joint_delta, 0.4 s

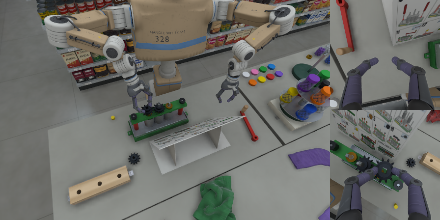R joints 115 46 -111 126 -56 -8 -141, 415 -200 239, 38 29 -88, 63 -77 2, 30, tips 0 -23 145, 0 23 147. L joints 110 34 -124 118 -60 -7 -102, 386 248 147, 19 -1 -98, -4 -100 0, 31, tips 0 24 146, 0 -23 146. Torso joints 593. Base. Camera 885 -230 944, -52 14 -84, 20 98 3

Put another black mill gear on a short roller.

R497498483525519507463485t500518492i500471487 L498500499499501499499501t500500500i500500500 T501 B500500500
